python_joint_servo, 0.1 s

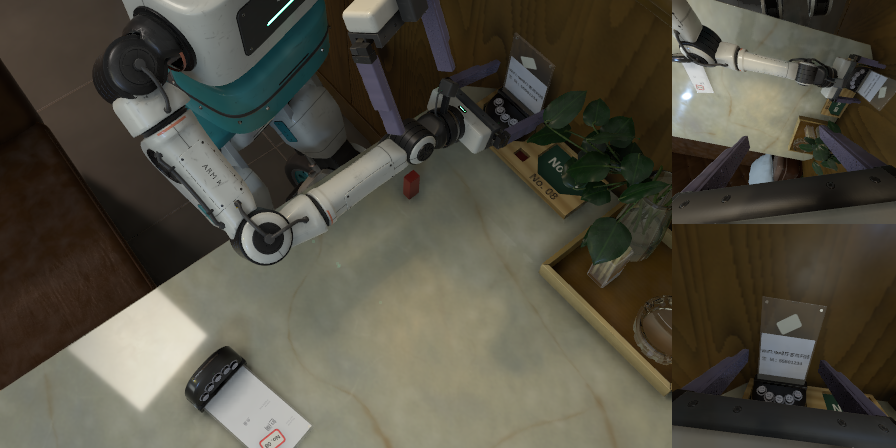R joints 49 10 -80 89 -139 15 9, 449 250 95, 28 92 -26, 96 -29 0, 128. L joints 120 7 -76 93 -83 100 -87, 421 -48 387, 42 -8 -91, -6 99 -12, 128. Torso joints 271. Base. Camera 754 -599 1216, -33 34 -88, 80 60 -6
right.servo_j([0.848, 0.172, -1.399, 1.549, -2.427, 0.264, 0.150])
right.gripper.move(0.128)
left.servo_j([2.098, 0.125, -1.319, 1.620, -1.454, 1.748, -1.515])
left.gripper.move(0.128)
torso.move(0.271)
base.move(0.000, 0.000, 0.000)

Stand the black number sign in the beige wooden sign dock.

right.servo_j([0.853, 0.267, -1.387, 1.663, -2.391, 0.307, 0.161])
